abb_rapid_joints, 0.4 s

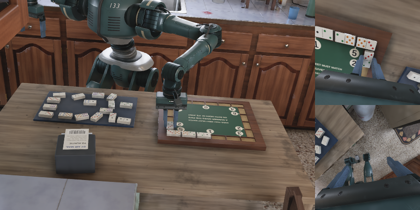R joints 120 53 -97 119 -66 97 -114, 364 -203 1063, 0 0 -100, 0 -100 0, 110. L joints 108 78 -118 86 -88 81 35, 427 521 886, 0 5 -100, 46 -89 -4, 24. Torso joints 353. Base. Camera 1523 1001 1647, -78 -38 -50, -48 88 7
T_ROB_R: MoveAbsJ [120.4,53.3,-96.9,118.6,-65.7,96.7,-114.4], vmax, fine, tool0;
T_ROB_R: g_MoveTo 110.0;
T_ROB_L: MoveAbsJ [108.0,77.7,-117.9,86.2,-88.2,80.6,35.0], vmax, fine, tool0;
T_ROB_L: g_MoveTo 23.9;
Set_torso [352.7];
Set_base [0.0,0.0,0.0];

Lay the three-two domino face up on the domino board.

T_ROB_L: MoveAbsJ [107.1,77.6,-117.6,84.3,-85.4,80.1,32.6], vmax, fine, tool0;
T_ROB_L: g_MoveTo 14.9;
